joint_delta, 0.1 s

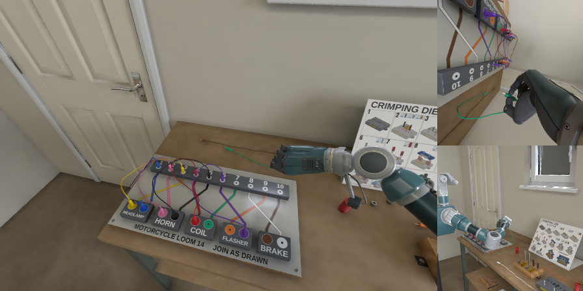R joints 49 56 -51 109 109 -45 -112, 549 -67 1010, 73 43 -53, -51 86 1, 0, tips 18 35 106, 19 55 108, 6 45 62, -10 43 56, -22 42 51. Torso joints 704. Base. Camera 133 16 1430, 70 18 -69, 24 -97 0

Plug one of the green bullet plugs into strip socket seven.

R509441459507456528506501t501506497i501495497r500499500l500500500 B500500500
